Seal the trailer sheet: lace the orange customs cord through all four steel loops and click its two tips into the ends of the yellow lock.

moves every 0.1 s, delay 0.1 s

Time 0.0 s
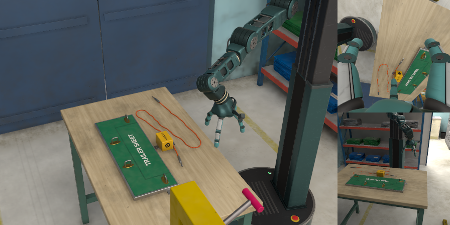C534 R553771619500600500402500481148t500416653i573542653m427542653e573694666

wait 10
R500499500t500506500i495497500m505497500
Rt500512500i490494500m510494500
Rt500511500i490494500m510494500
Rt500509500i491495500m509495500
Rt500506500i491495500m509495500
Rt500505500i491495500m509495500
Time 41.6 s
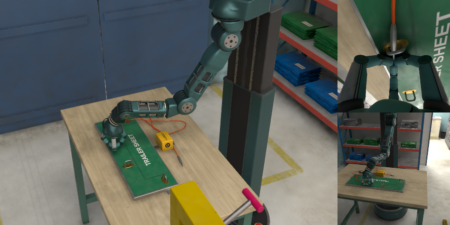C534 R437828663501600500592500462000t500490636i509505636m495503635e516772675

R510498485500493500500
R513498486500487500500
R515499488500483500500t500503499i495497498m502499499
R517499489500482500500
R519500488500482500500
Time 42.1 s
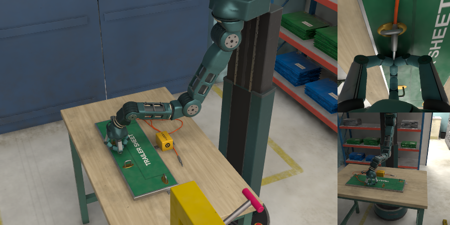C534 R443827656500600501598500481001t500490636i509505637m495503635e521775674

R522500485499482500500
R526500482499483500500i495497496
R529501480500485500500t500504498i494497496
R527501481500488500500
R523501483500491500500t500504497
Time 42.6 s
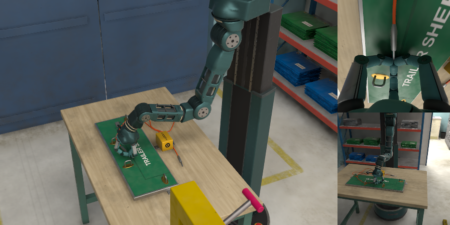C534 R458827647500600501599500514001t500490637i509505637m495503635e534780676

R516501488500494499500
hold
hold
hold
R500500500
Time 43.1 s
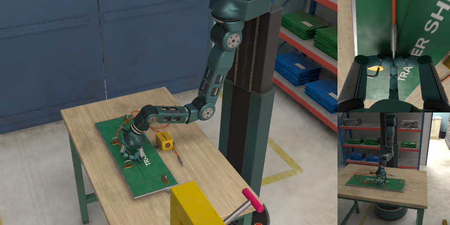C534 R462827644500600501598500519001t500490637i509505637m495503635e537781676

Rt500503498i496498497
Rt500501499i498499499m501500499
R500499500t500499500i501500500m499500500
Rt500499500i501501500m499501500
Rt500498500i502501500m498501500
Rt500497500i502501500m497501500
R500500501500501501500t500494500i505503500m493504500
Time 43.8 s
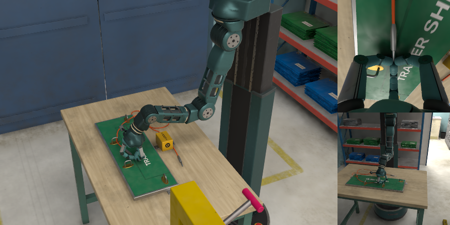C534 R462827644500600501598499519004t500488637i510506637m494504635e537781676

R498498503500506503500t500490500i509505500m489507501
R496495505501512504500m490506501
R495493506502516505500i505503500m493504501
R495493506502517506500i502501499
R494493507502518506500
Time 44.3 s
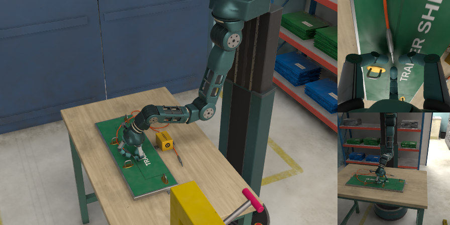C534 R460825646494600503600506501027t500478637i519511637m482511636e538781676

R494492507502518506500
R494492507503518506500
R495493507503517505500
R495493507502517505500
R494492507502518506500
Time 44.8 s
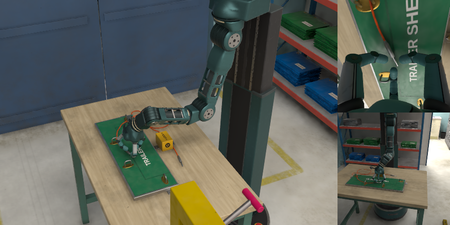C534 R457821650486599509595516472028t500477637i519511636m481511637e536781674

R494493507502518506500
R495493506503517506500
R494492506503517506500
R494493507502517506500
R494495507502518505500
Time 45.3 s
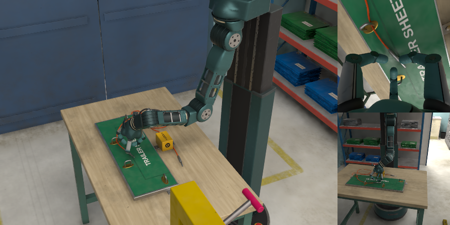C534 R454817653480596518579527444028t500477637i519511636m481511637e533779670

R495498506502517505500
R496506504502512504500
R498514503501506502500
R499511501
R500504501500501500500
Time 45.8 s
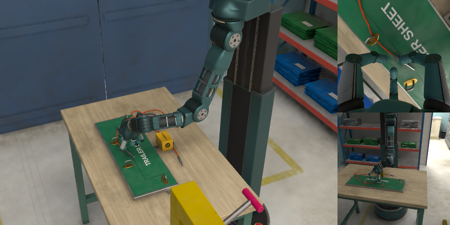C534 R451819656478594526560534428028t500477637i519511636m481511637e529776667

hold
hold
hold
R499508500500499500500
R497515500500498499500
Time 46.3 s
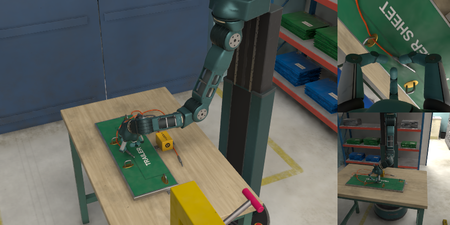C534 R451820657478594526560534428028t500477637i519511636m481511637e528776667

R498517500
R499513500
R500508500
hold
hold
